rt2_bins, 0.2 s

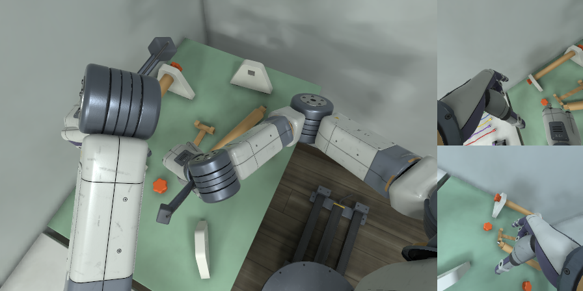R 542 -119 1005, 0 0 -100, 96 -29 0, 72, tips 15 -12 123, 15 105 124, 6 44 74, -10 40 67, -21 39 60. L 619 -82 1212, 0 0 -100, -100 0 0, 72, tips 15 12 123, 15 -106 124, 6 -43 74, -10 -40 66, -21 -39 60. Base. Camera 334 25 1653, 25 -35 -90, -88 -48 -5

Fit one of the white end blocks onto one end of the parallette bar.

0 128 128 128 128 128 128 65 128 128 128 128 128 128 128 128 128 128 128 128 128 128 128 128 128 128 128 128 128 65 128 128 128 128 128 128 128 128 128 128 128 128 128 128 128 129 103 128
